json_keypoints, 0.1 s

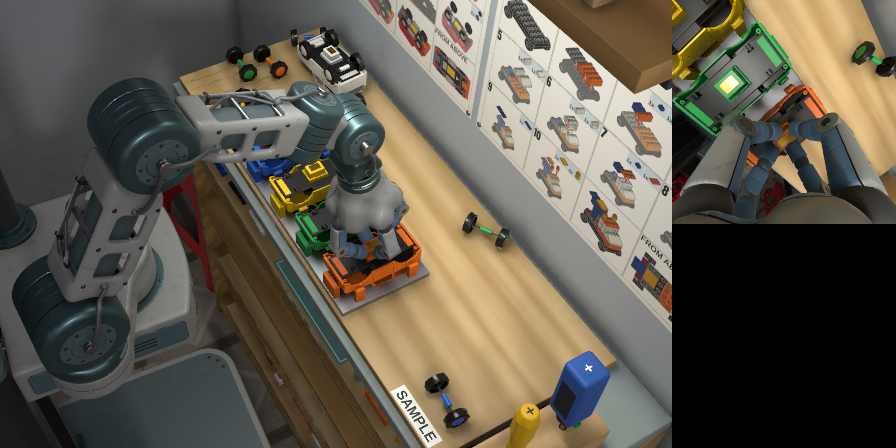R 438 -107 101, 16 -1 -99, 17 -98 3, 13, tips 0 -16 156, 21 0 156, 0 17 156, -20 0 156. Base. Camera 51 -813 1135, 26 57 -78, 91 -42 0
{"arm": {"points": [419.1, -106.5, 219.8, 435.4, -90.8, 100.7, 441.1, -123.8, 101.9], "thumb": [0.0, -15.7, 156.1], "index": [20.6, 0.0, 156.2], "middle": [0.0, 16.7, 155.8], "ring": [-20.1, 0.0, 155.6]}, "base": [0.0, 0.0, 0.000]}

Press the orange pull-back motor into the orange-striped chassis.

{"arm": {"points": [420.4, -106.5, 207.3, 436.1, -97.5, 88.3, 439.6, -117.2, 88.9], "thumb": [0.0, 2.4, 145.9], "index": [-6.5, 3.0, 140.4], "middle": [0.0, -9.0, 139.2], "ring": [6.5, 3.0, 140.3]}, "base": [0.1, 0.0, 0.000]}
